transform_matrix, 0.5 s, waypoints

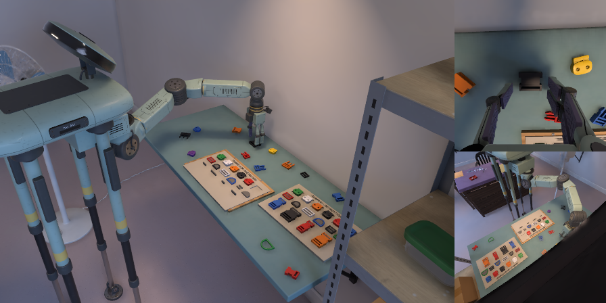R 834 -156 43, -1 1 -100, -22 -98 -1, 64. Base. Camera -369 -1257 1042, 57 61 -55, 73 -68 0
matrix: 0.977 -0.215 -0.007 0.834 -0.215 -0.977 0.008 -0.156 -0.009 -0.007 -1.000 0.043; gripper: 0.064
base: 0.000 0.000 0.000

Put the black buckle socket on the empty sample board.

matrix: 0.977 -0.213 0.007 0.836 -0.213 -0.977 0.001 -0.156 0.006 -0.003 -1.000 0.025
